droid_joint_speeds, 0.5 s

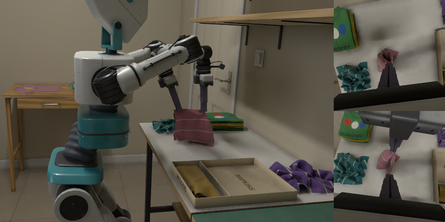R joints 115 -10 -95 94 -88 85 -75, 386 127 168, 39 0 -92, -1 -100 0, 2. L joints 107 29 -97 90 101 -89 59, 505 125 166, 8 0 -100, -1 -100 0, 1. Torso joints 303. Base. Camera -30 -1318 513, 23 94 -23, 97 -23 5

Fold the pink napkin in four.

[-0.01, 0.17, -0.05, 0.24, 0.00, -0.06, 0.06, 1.00, -0.05, -0.16, 0.00, -0.05, 0.00, 0.02, 0.10, 1.00, 0.000, 0.000, 0.000, 0.000]
